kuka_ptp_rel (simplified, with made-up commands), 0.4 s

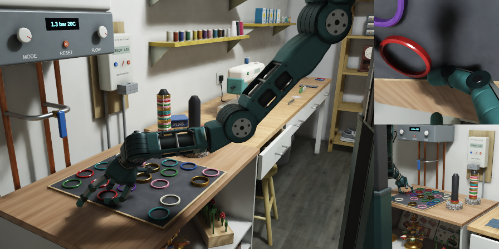R joints -25 36 51 -50 -73 -66, 647 156 14, 44 7 -89, -33 94 -9, 95, tips 0 -81 152, -2 -1 144, -73 42 153. Torso joints 684. Base. Camera 224 960 523, 21 -93 -30, -98 -22 0

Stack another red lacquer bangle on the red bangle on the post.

GRIP(73.5)
SET_thumb({thumb_x 0.0, thumb_y 20.0, thumb_z -0.4})
SET_index({index_x 1.1, index_y -0.4, index_z 0.6})
